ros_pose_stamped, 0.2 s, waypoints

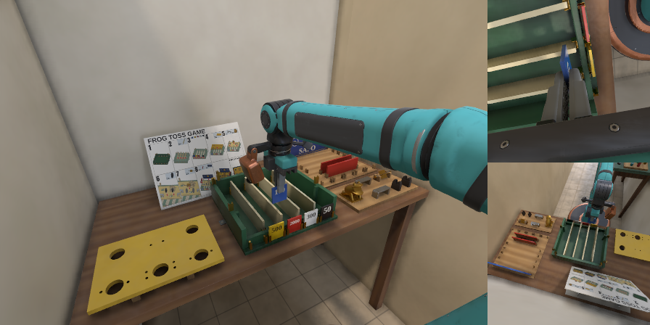R 430 -3 975, 1 -2 -100, -100 2 -1, 4. Base. Camera -72 333 1354, 83 -36 -43, -43 -90 -6
pose: {position: {x: 0.4302, y: -0.0026, z: 0.9751}, orientation: {x: 0.700, y: -0.714, z: 0.007, w: 0.004}}
gripper: {position: 0.0038}
base: {forward: 0.0000, left: 0.0000, turn_left: 0.000}

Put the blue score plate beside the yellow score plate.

pose: {position: {x: 0.4109, y: 0.0562, z: 0.9652}, orientation: {x: 0.700, y: -0.714, z: 0.002, w: 0.000}}
gripper: {position: 0.0000}
base: {forward: 0.0000, left: -0.0001, turn_left: 0.000}
